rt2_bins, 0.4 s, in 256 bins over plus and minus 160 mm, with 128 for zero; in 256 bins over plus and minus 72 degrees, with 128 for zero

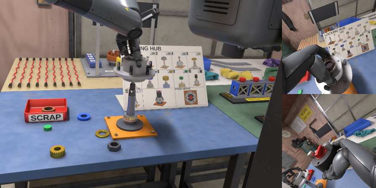R 351 -352 344, 41 88 -26, 91 -42 -1, 76, tips 9 1 123, 28 93 125, 6 95 125, -17 96 121. L 477 21 275, -8 -32 -94, -97 23 0, 75, tips 12 -1 124, 28 -92 125, 6 -93 125, -14 -43 56. Base. Camera -294 539 505, 76 -55 -36, -56 -83 8

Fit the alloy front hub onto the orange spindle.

0 128 128 128 128 128 128 91 128 128 128 128 128 128 128 128 128 128 128 128 131 127 112 128 128 129 95 128 128 128 128 128 128 128 128 128 128 128 128 128 128 128
